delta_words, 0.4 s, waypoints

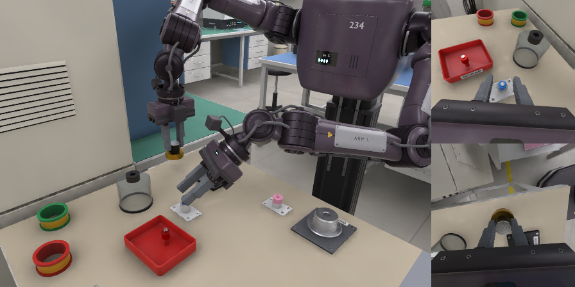R -108 366 743, 1 100 0, 79 0 61, 28. L -61 387 552, -74 63 -23, -30 0 95, 37. Base. Camera 437, 0 44 90, 100 -1 0

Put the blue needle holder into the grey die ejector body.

R up 1 close 13 L down 9 tipaway 0 B500500500
